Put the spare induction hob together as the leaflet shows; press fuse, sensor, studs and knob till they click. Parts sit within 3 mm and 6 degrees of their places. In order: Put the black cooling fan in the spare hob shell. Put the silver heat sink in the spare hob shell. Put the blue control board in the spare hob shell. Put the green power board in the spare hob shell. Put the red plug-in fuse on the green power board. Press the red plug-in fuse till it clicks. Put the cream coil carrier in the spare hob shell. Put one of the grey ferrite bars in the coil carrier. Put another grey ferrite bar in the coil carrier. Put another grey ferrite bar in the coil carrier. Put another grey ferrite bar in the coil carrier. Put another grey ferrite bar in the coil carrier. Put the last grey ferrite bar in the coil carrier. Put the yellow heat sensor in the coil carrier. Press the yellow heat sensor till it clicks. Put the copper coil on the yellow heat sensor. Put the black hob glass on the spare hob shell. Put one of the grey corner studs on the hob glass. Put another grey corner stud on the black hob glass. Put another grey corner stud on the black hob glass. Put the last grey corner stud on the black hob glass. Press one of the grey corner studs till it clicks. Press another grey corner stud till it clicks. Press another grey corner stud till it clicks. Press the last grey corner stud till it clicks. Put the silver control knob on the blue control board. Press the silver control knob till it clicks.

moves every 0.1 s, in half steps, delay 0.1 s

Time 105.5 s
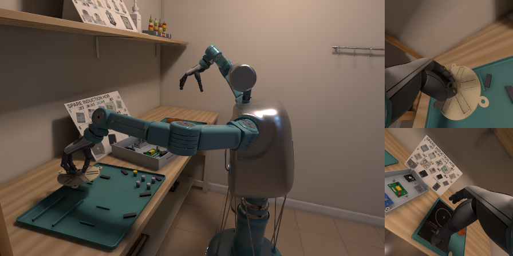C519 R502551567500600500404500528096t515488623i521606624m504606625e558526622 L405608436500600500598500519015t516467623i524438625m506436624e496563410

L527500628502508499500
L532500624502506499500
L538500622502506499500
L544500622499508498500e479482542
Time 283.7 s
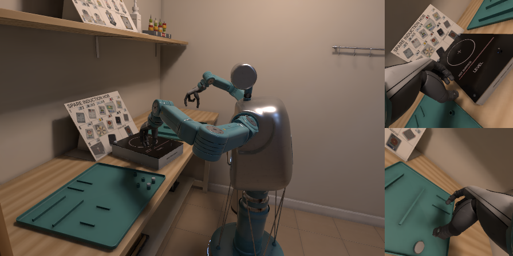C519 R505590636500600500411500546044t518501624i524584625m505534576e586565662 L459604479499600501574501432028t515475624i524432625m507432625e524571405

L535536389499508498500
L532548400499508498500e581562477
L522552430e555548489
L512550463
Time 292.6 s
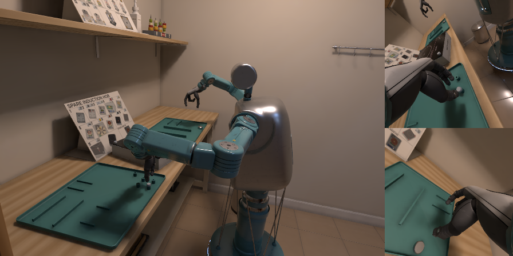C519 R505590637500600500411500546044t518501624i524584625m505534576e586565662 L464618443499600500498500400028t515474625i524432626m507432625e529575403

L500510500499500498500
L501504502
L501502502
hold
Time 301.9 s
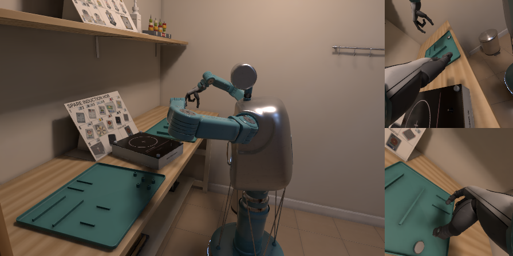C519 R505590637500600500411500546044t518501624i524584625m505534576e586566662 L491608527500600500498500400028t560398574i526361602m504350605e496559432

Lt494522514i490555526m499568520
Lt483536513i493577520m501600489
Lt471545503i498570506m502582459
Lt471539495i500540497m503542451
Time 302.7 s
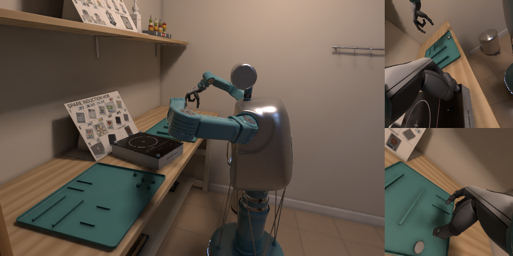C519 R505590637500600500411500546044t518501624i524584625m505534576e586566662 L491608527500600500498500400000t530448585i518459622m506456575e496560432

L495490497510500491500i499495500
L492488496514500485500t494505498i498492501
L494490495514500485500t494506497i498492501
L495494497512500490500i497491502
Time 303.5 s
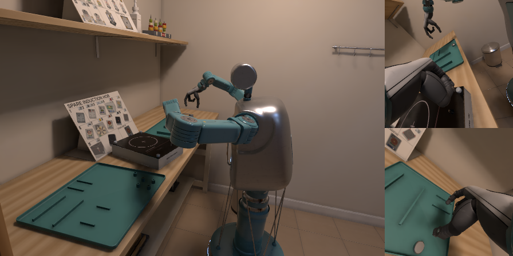C519 R505590637500600500411500546044t518501624i524584625m505534576e586566662 L490606527512599512499512401000t522457582i517449624m506456575e498564428

Li500501500
Lt500499499
Li499499501
Li500499501
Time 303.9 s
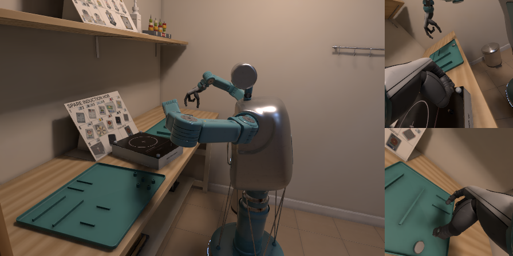C519 R505590637500600500411500546044t518501624i524584625m505534576e586566662 L490606527513598512499512401000t521456581i517450624m506456575e498564428

hold
Li500502500
L500506500i500502500
L500516500i500502500
L499522498
L499522498
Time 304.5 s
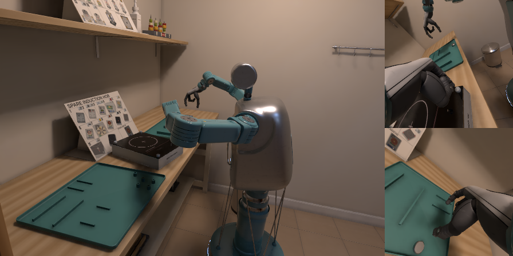C519 R505590637500600500411500546044t518501624i524584625m505534576e586566662 L490608527513598512499512401000t521456581i517451625m506456575e498565428

L500520500
L500520500
L500522500
L499530498i500501500
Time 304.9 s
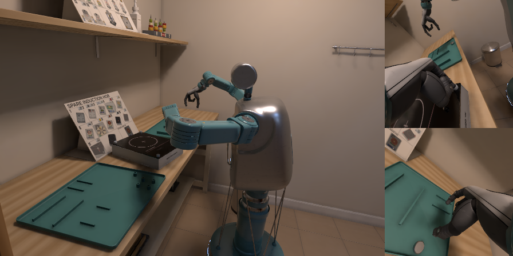C519 R505590637500600500411500546044t518501624i524584625m505534576e586566662 L490611527512598513499513401000t521456581i517453624m506456575e498566427

L501536496
L501540496i500498501
L500542494i500498501
hold
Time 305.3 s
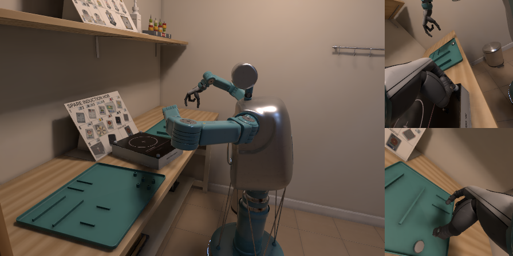C519 R505590637500600500411500546044t518501624i524584625m505534576e586566662 L490612528512598514499515401000t521456580i518456623m506456575e498567427

L497502499500500500500i499496501
hold
hold
hold
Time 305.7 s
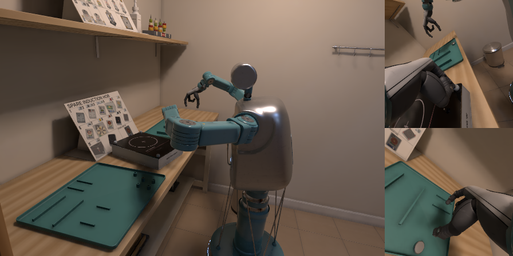C519 R505590636500600500411500546044t518501624i524584625m505534576e586566662 L489612528512598515499515401000t521456580i518455623m506456575e498567427

R500500500 L500502500
L500496500497500499500
L501482497i499496501
L503472497497500499500i499497501
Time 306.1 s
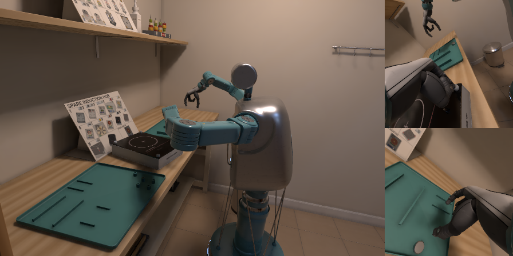C519 R505590636500600500411500546044t518501624i524584625m505534576e586566662 L490612528512598514499514401000t521457580i518455623m506456575e498567427

L503476495497502499500i500498501
L501486497497502499500
L500494500i500498501
L500496500
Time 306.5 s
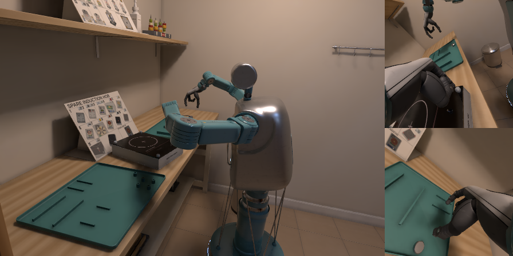C519 R505590636500600500411500546044t518501624i524584625m505534576e586566662 L490607527513598512499512401000t521456580i518453624m506456575e498565428

hold
hold
hold
L490500480
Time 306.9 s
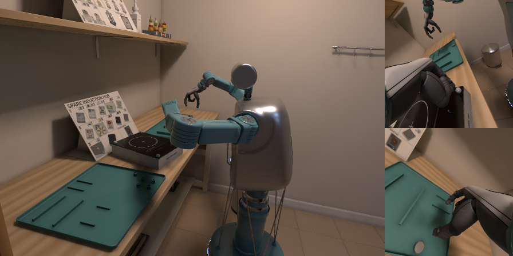C519 R505590636500600500411500546044t518501624i524584625m505534576e586566662 L490606527513598512499512401000t521456580i518453624m506456575e498565428

L476500457
L462500430e534508460
L451498410
L446496401
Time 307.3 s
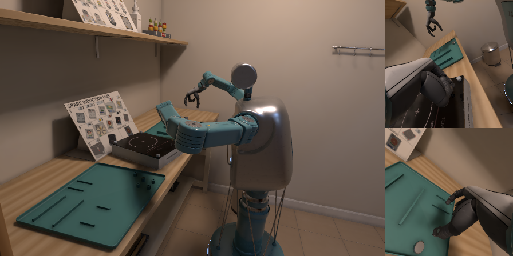C519 R505590637500600500411500546044t518501624i524584625m505534576e586566662 L482606513513598512499513401000t521456580i518453624m506456575e505567420

L443498398498500501500
L445500402
L451500408
L462502430
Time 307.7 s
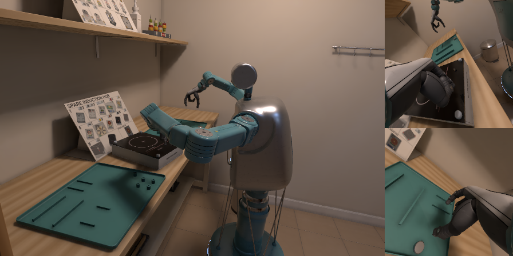C519 R505590636500600500411500546044t518501624i524584625m505534576e586566662 L472606494513598512499512401000t521456580i518453624m506456575e510570414

L473502454
L483502474
L491502484
hold
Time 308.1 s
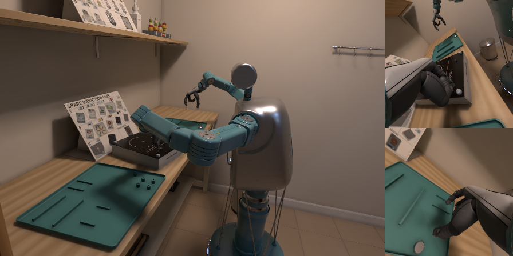C519 R505590637500600500411500546044t518501624i524584625m505534576e586566662 L467606485513598512499512401000t521456580i518453624m506456575e512571412

L499502496
hold
hold
hold
L500510500
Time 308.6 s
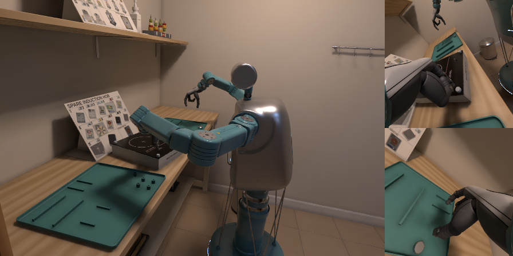C519 R505590636500600500411500546044t518501624i524584625m505534576e586566662 L467606484513599511499512401000t521456580i518453624m506456575e513571412

L500520500
L499522498
L499518498
L500518500
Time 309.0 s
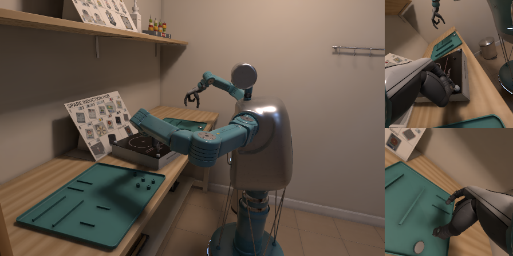C519 R505590636500600500411500546044t518501624i524584625m505534576e586566662 L467610484513599511499512401000t521456580i518453624m506456575e513572412

L502522499
L502524499
L501532497e503498497
L501536497499500498500
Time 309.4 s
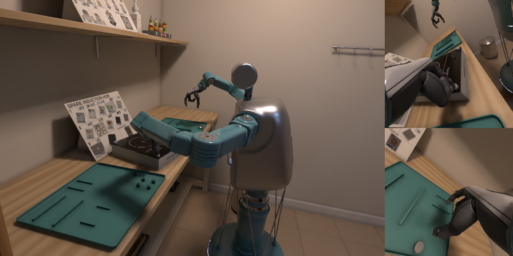C519 R505590637500600500411500546044t518501624i524584625m505534576e586566662 L467612485512598513499513401000t521456580i518455624m506456575e513572412

L501540496i499497501
Li499497501
hold
L500528494i499496501
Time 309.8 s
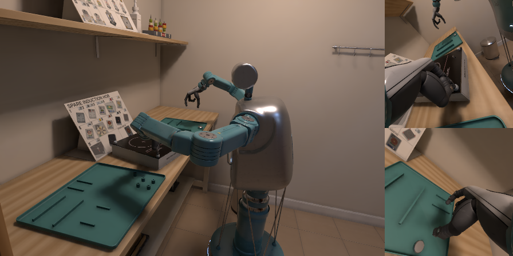C519 R506590637500600500411500546044t518501624i524584625m505534576e586566662 L467612485512598514499514401000t521456580i518456623m506456575e513572412

L500514494i498493502
L501500496i498492502
L501484497i498492503
L500472500i499494502
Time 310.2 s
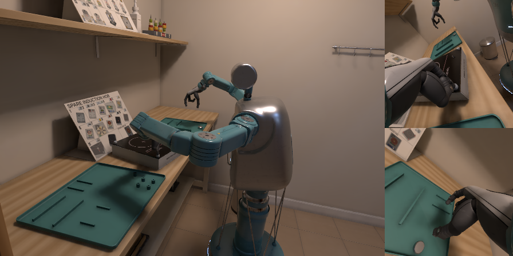C519 R505590636500600500411500546044t518501624i524584625m505534576e586566662 L467611484513598512499512401000t521456580i517453624m506456575e513572412

L500468500i500499500
L500480500i500503499
L500492500
Li500502500
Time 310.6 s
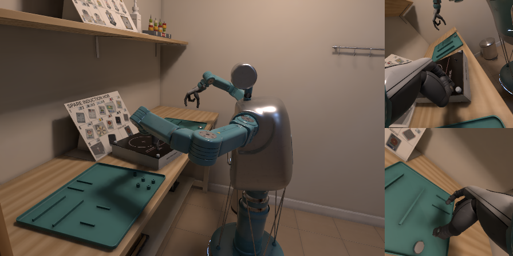C519 R505590637500600500411500546044t518501624i524584625m505534576e586566662 L467606484513598512499512401000t521456580i517451625m506456575e513571412

hold
hold
L478500511500492500500
L455500524500482500500
